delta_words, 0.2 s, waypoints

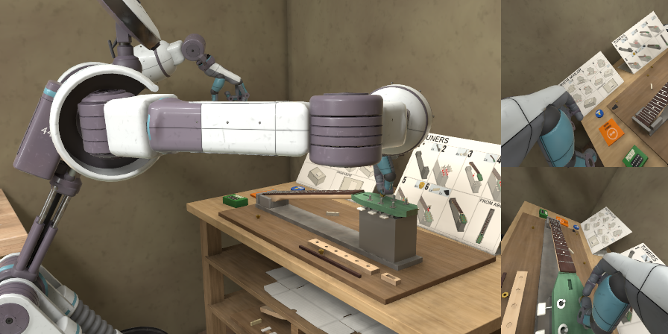R 340 393 1319, 0 100 0, 4 0 100, 0, tips 24 46 133, 27 70 137, 9 54 93. L -82 215 1881, 1 100 0, -94 0 -35, 42, tips 22 -16 147, 21 -101 148, 9 -55 93. Base. Camera 566, -1 23 97, 100 4 0

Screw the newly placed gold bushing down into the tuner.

R down 2 near 2 cw 12 open 1t500501498i501495497m500500500 L left 1t499499500i500500500m500500499 B500500500
